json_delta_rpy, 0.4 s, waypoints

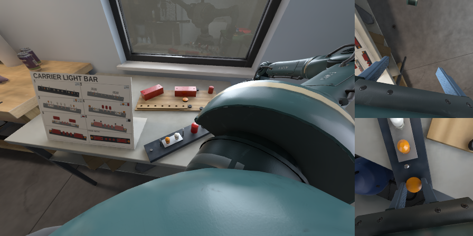R 108 -699 35, 9 18 -98, 92 -38 1, 34. L 482 231 285, 0 0 -100, 0 100 0, 110. Base. Head -52 46. Camera 79 -63 473, 43 -55 -72, -78 -62 0

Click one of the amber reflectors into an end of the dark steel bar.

{"right": {"position": {"x": 0.1, "y": -0.1, "z": 1.0}, "rotation": {"roll": 0.4, "pitch": 0.3, "yaw": 0.0}, "grip": 0.42}, "left": {"position": {"x": 0.2, "y": -0.1, "z": 0.4}}}
